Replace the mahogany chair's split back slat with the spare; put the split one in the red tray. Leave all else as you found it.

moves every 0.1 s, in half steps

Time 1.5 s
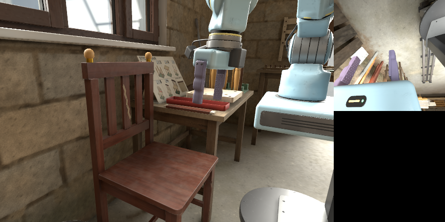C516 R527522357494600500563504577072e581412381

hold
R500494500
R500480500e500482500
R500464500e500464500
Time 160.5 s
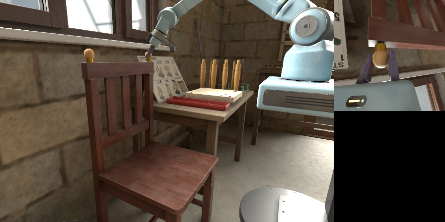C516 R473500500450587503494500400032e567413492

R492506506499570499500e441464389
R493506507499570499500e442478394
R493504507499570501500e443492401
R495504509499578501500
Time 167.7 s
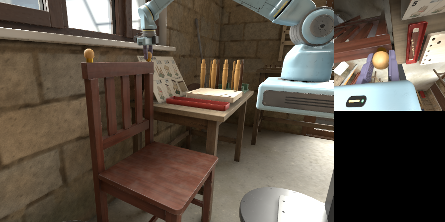C516 R477502508503600507544493590032e536425456

R497496506503476500500
R493500507501450499500
R488502505500422497500
R482500502501400499500e516492533
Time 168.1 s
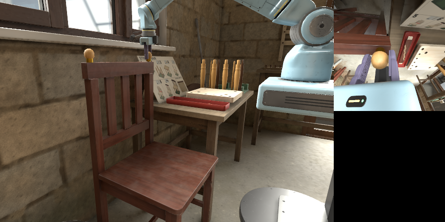C516 R475501510501600508510492599042e537424459

R480500498500390500500
R483500495500386500500
R484502488501388499500
R485500484501390499500
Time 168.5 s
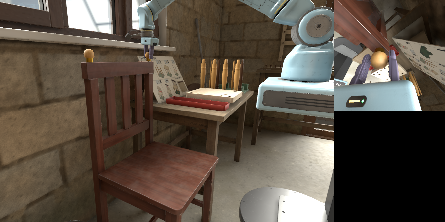C516 R471502508494600506433492574042e541423466

R488500484499390499500
R493500483499390499500
R498500482501392499500
R499500480501392499500
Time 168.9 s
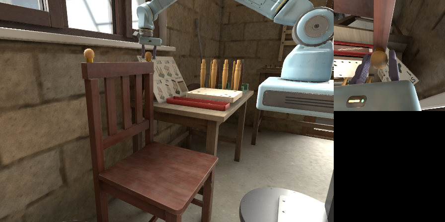C516 R470501504492600500400492501042e543423472

R505500480500390500500
R509502484500390500500
R513500485501392499500
R515502486500394497500
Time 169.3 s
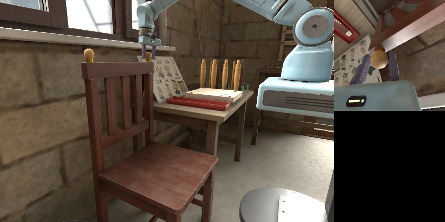C516 R471501501494600494431492428042e546423477

R516500491499396499500
R518500495500396500500e514502526
R520500496500396500500e513502525
R518500500501394499500e511504521
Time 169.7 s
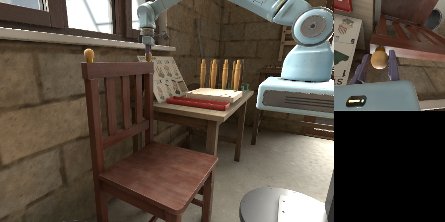C516 R475501499500600492502492400042e549423482

R517502505501396499500
R517502508500396500500
R516500512500396500500
R512500513500396500500
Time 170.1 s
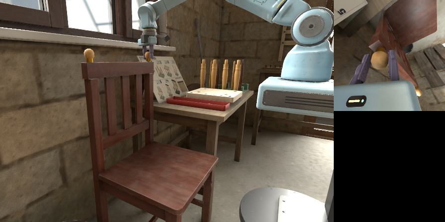C516 R479501501506600495572492431042e551424486

R509500516501396499500
R507500519501396499500
R502500518500396500500
R498500520499394499500
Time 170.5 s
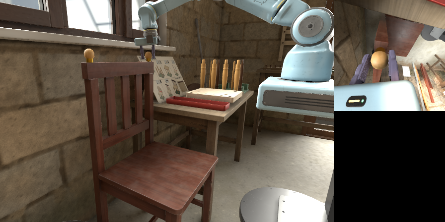C516 R480502504508600501600492502042e552425488

R495500520500394497500
R492500515500402500500
R492500509500422500500e504510514
R490500505500446500485
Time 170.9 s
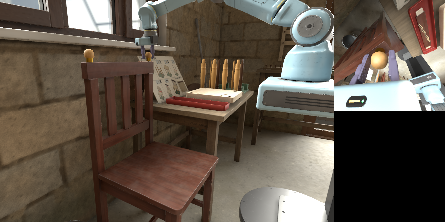C516 R479501508506600506574492566042e553427491

R492502500500474500500
R497500497500502500500
R503500494500530500500
R505500491500558500500
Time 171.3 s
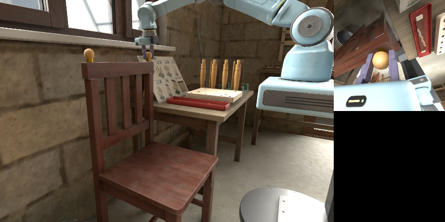C516 R478502507506600506573492568032e552428491

R505500488500584500500
R505500486500600500492
R502500483500604500500
R499500483500606503500
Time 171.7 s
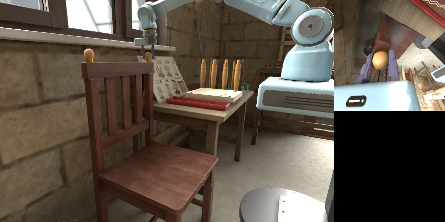C516 R479502505508600500599491505032e551426488

R495500485500604503500e498494493
R492500485500604500500e495498493
R488500487500604500500
R487500488500604500500
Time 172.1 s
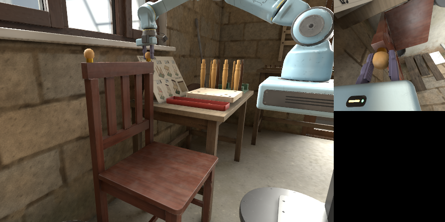C516 R478502501507600495574492433032e550425486

R484500491500604503500
R481500494500604503500
R480500498500604500500
R480500501500604500500
